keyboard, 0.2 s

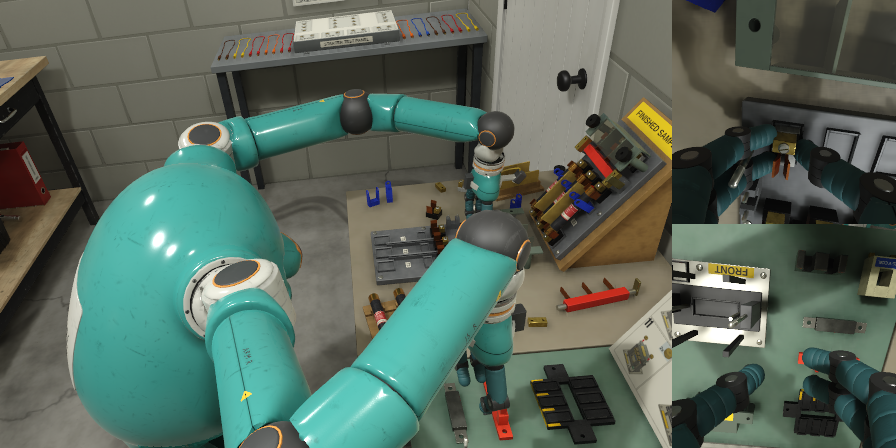R 119 599 441, -1 100 0, -17 0 98, 28, tips 0 -23 145, 12 22 147, -12 22 147. L 230 733 965, -7 99 10, 7 10 -99, 11, tips 0 15 145, 12 -13 147, -12 -12 146. Base. Camera 772, -6 59 81, 99 11 0

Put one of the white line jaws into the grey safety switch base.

L> f1 x11 thumb 0 -2 -1 index 0 1 -1 middle 0 1 0
